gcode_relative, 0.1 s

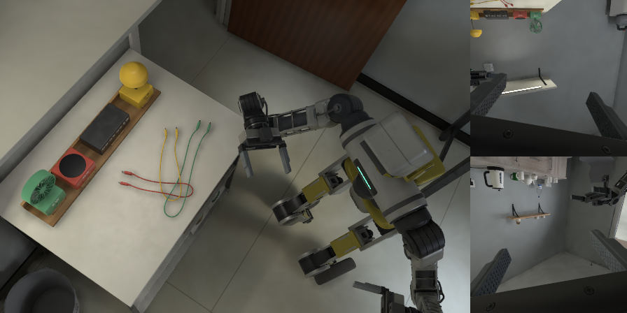R 381 -113 366, 18 98 -7, -95 16 -26, 110. L 309 301 293, 77 -64 -7, 63 73 27, 110. Base. Camera 791 222 1516, -27 -32 -91, -90 42 12

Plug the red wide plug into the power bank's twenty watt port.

M100 (base) 26.8 0.0 0.1
